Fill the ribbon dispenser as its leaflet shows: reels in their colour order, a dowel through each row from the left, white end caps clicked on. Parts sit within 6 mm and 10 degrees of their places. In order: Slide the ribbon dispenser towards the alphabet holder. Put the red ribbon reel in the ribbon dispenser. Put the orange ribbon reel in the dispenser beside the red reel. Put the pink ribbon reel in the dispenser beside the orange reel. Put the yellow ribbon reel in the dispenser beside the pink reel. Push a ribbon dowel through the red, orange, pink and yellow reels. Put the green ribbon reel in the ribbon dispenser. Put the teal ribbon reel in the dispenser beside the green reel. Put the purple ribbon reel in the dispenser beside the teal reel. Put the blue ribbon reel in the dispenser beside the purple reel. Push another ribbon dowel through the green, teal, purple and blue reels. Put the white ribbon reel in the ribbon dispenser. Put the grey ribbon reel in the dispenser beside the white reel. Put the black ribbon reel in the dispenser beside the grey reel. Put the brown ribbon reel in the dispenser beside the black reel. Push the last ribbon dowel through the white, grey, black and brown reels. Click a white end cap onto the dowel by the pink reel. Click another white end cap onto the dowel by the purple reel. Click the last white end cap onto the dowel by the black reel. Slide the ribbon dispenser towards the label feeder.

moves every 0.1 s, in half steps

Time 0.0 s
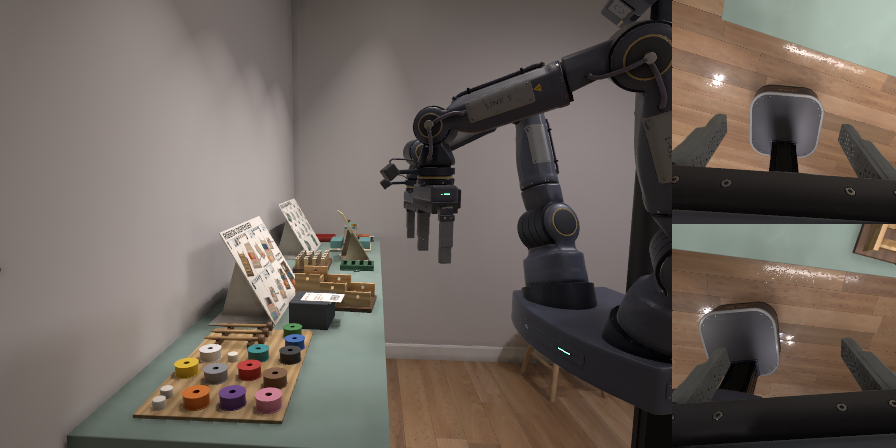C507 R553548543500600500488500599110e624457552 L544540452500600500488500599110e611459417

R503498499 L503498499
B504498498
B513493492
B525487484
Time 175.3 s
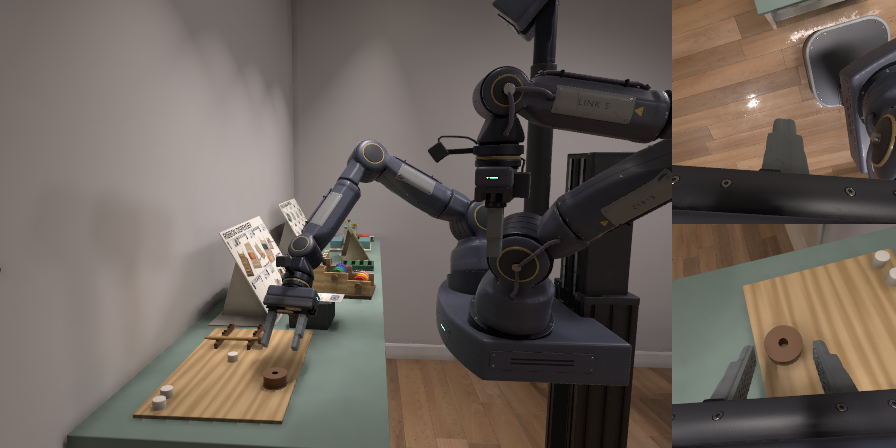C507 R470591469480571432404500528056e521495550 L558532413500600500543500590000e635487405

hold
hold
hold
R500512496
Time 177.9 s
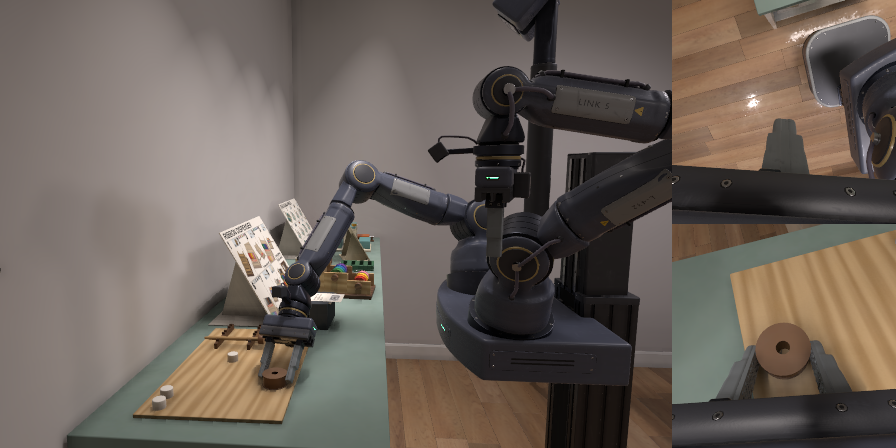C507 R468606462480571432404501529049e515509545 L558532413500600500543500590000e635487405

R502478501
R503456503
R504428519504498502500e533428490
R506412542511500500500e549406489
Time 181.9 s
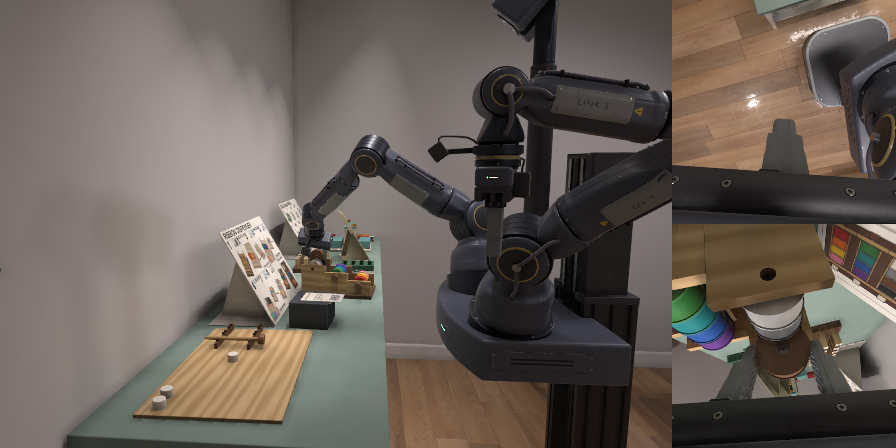C507 R483580643503570572403486518049e523492553 L558532413500600500543500590000e635487405

R502540501
R502530501
R502520501500502500510
R503510499500500500507
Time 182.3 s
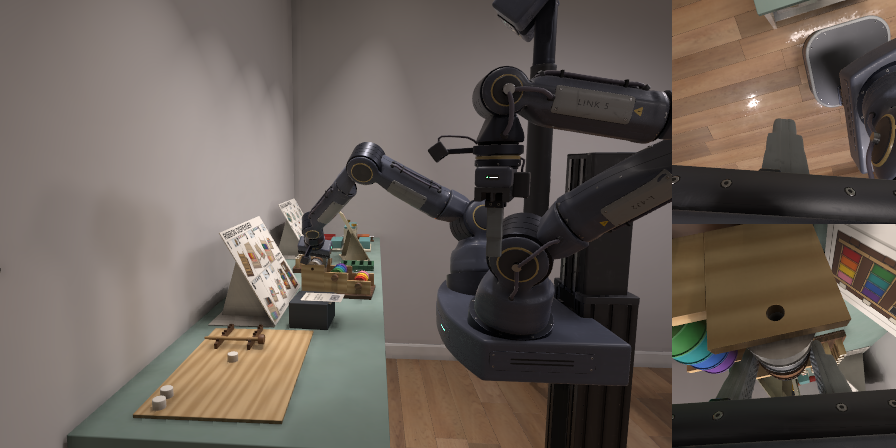C507 R483586643503570572403486518049e520497553 L558532413500600500543500590000e635487405

hold
hold
hold
hold
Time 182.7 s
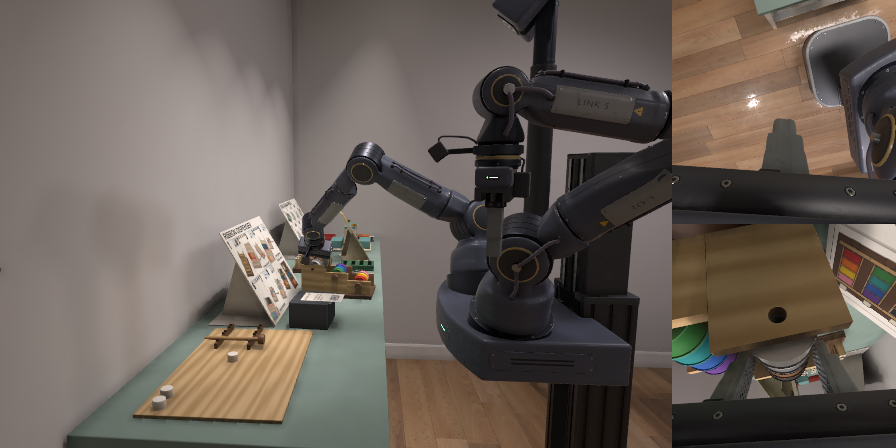C507 R483586643503570572403486518056e520497553 L558532413500600500543500590000e635487405

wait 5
R501498498
hold
hold
hold
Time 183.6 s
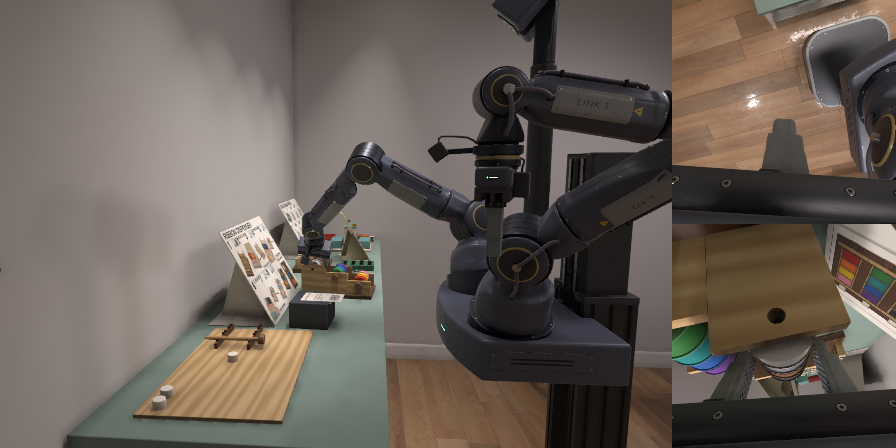C507 R483586642503570572403486518056e520497553 L558532413500600500543500590000e635487405

R504480500
R506456496499502502500
R508426486497504501500
R509410471496508500476e539440487
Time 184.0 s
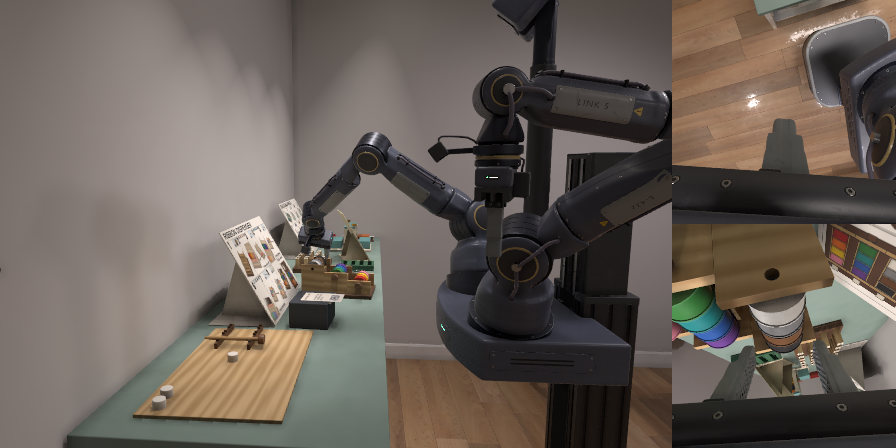C507 R484574640504571571403486520056e524490552 L558532413500600500543500590000e635487405

R498430431488520501500e531456474
R485468395483534503500
R476498371478540505500
R475518369477542507500
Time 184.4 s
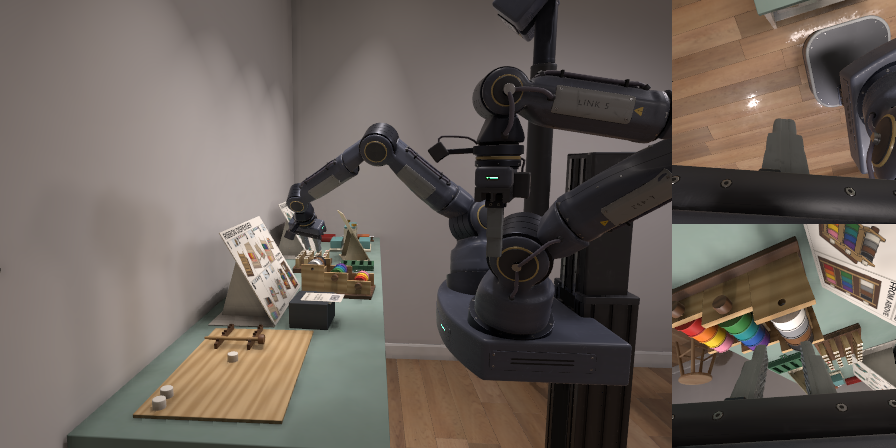C507 R480568617517580558411486544032e528484547 L558532413500600500543500590000e635487405

R472524365476544509500
R473526368478544510500e484528473
R474526366479544513500e484528471
R472526365479542513500e490524474
